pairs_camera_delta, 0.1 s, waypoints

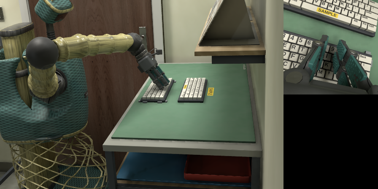R 97 -54 1782, 60 78 16, -20 35 -92, 22. Base. Camera 600, -7 -94 -33

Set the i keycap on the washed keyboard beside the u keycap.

position x=+0 y=+0 z=+0 rotation rx=+0.0 ry=+0.5 rz=+0.2 grip=-1 | base forward=+0 left=+0 turn_left=+0.0
